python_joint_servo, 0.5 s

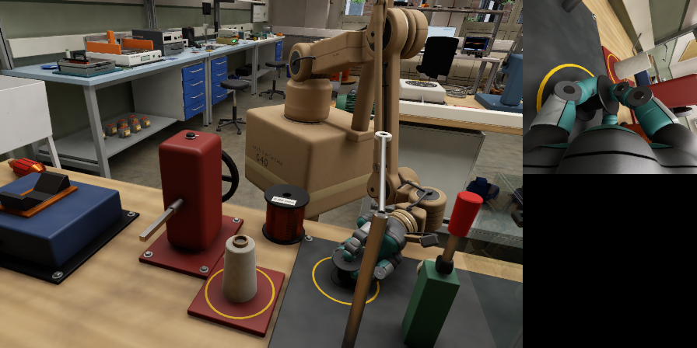R joints -76 73 163 -79 78 148, 373 525 63, 98 -3 -19, 7 -87 49, 18, tips 0 -24 121, 8 5 116, -21 12 124. Torso joints 170. Camera 784 804 459, -52 -73 -45, -82 56 5
arm.servo_j([-1.331, 1.268, 2.842, -1.380, 1.363, 2.579])
arm.gripper.move(0.018)
arm.move_thumb(0.000, -0.024, 0.121)
arm.move_index(0.008, 0.005, 0.116)
arm.move_middle(-0.021, 0.012, 0.124)
torso.move(0.170)

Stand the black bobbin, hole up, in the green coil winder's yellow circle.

arm.servo_j([-1.329, 1.264, 2.841, -1.373, 1.361, 2.579])
arm.gripper.move(0.022)
arm.move_thumb(0.000, -0.025, 0.121)
arm.move_index(0.011, 0.006, 0.115)
arm.move_middle(-0.022, 0.013, 0.122)
